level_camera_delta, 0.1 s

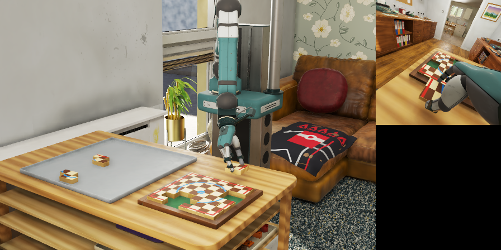R 162 547 1456, 36 90 -24, -55 0 -84, 36, tips 15 12 125, 15 82 125, 7 44 65. Base. Camera 610, 0 27 96, 100 0 0

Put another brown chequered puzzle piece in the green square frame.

R488494437499502499485t500506500i500494500m500500500 B500500500
